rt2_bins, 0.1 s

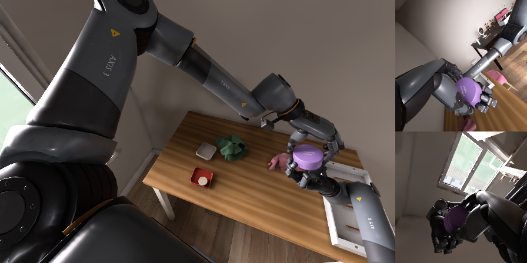R 509 -116 324, 0 36 93, -54 78 -31, 62, tips 17 11 124, 27 89 125, 6 90 124, -14 42 56. L 507 -108 361, 5 -33 -94, -4 94 -33, 69, tips 17 4 123, 27 -81 125, 6 -81 124, -16 -81 121. Camera 119 41 720, 59 35 -73, 52 -86 0

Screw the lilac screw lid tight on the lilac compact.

0 128 128 128 128 128 128 128 128 128 128 128 128 128 128 128 128 128 128 128 128 128 128 128 128 128 81 128 128 128 128 127 128 128 129 128 128 129 128
